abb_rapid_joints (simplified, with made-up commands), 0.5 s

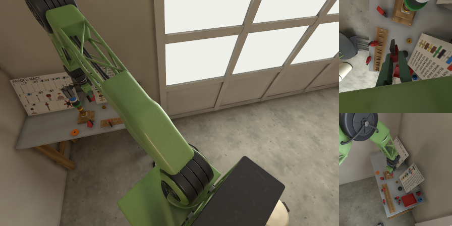R joints 0 58 93 0 29 92, 931 6 239, 0 0 -100, 100 -3 0, 15. Torso joints 873. Base. Camera -7 143 1066, 43 -42 -80, -70 -71 0
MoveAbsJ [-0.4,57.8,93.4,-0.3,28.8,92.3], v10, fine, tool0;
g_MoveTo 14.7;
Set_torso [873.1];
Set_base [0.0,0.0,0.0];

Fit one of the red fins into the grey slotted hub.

MoveAbsJ [-2.1,52.8,89.4,-0.5,38.0,115.2], v300, fine, tool0;
g_MoveTo 8.2;
Set_base [-0.1,0.0,0.0];
